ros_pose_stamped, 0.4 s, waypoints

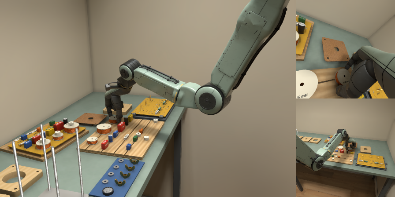R 688 -127 38, 0 0 -100, 84 -54 0, 37, tips 19 17 149, 20 94 150, 8 53 90, -13 48 80. Camera 57 906 503, 39 -87 -30, -91 -41 -1
pose: {position: {x: 0.6884, y: -0.1274, z: 0.0381}, orientation: {x: -0.876, y: -0.482, z: 0.002, w: 0.000}}
gripper: {position: 0.0367}
thumb: {thumb_x: 0.0194, thumb_y: 0.0174, thumb_z: 0.1488}
index: {index_x: 0.0198, index_y: 0.0938, index_z: 0.1500}
middle: {middle_x: 0.0081, middle_y: 0.0526, middle_z: 0.0899}
ring: {ring_x: -0.0133, ring_y: 0.0485, ring_z: 0.0797}

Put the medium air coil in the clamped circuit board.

pose: {position: {x: 0.6886, y: -0.1273, z: 0.0354}, orientation: {x: -0.876, y: -0.482, z: 0.001, w: -0.001}}
gripper: {position: 0.0301}
thumb: {thumb_x: 0.0194, thumb_y: 0.0234, thumb_z: 0.1488}
index: {index_x: 0.0198, index_y: 0.0898, index_z: 0.1500}
middle: {middle_x: 0.0081, middle_y: 0.0526, middle_z: 0.0900}
ring: {ring_x: -0.0133, ring_y: 0.0487, ring_z: 0.0803}
